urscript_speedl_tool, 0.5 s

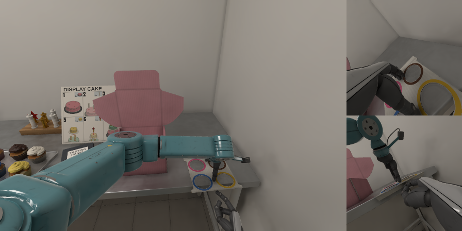R 134 560 345, -69 27 67, 63 -23 74, 0, tips 33 78 95, 30 110 122, 5 40 64. L 161 502 487, 1 100 1, 3 1 -100, 88, tips 13 4 125, 21 -98 125, 4 -99 125. Base. Head 39 28. Camera 1368, 0 46 89, 100 0 0

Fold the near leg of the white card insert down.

speedl(in_tool([0.004, 0.004, 0.002, 0.00, 0.00, 0.00]), a=5) # right
rq_move(255) # right
set_thumb([0.000, 0.000, 0.000]) # right
set_index([0.000, 0.000, 0.000]) # right
set_middle([0.000, 0.000, 0.000]) # right
speedl(in_tool([0.000, 0.000, 0.000, 0.00, 0.00, 0.00]), a=5) # left
rq_move(22) # left
set_thumb([0.000, 0.000, 0.000]) # left
set_index([0.000, 0.000, 0.000]) # left
set_middle([0.000, 0.000, 0.000]) # left
set_base([0.000, 0.000, 0.000])
set_head([0.00, 0.00])
